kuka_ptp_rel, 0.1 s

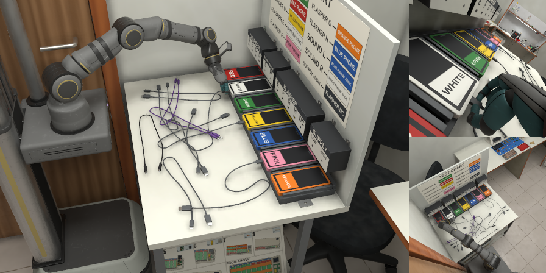R joints -21 61 -2 54 142 -73 -51, 620 76 824, 22 1 -97, -3 -100 -2, 1, tips 14 30 90, 15 48 91, 5 38 52. Torso joints 486. Base. Camera 255 -1231 1760, 16 74 -65, 98 -22 -1

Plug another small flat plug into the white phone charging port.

GRIP(0.0)
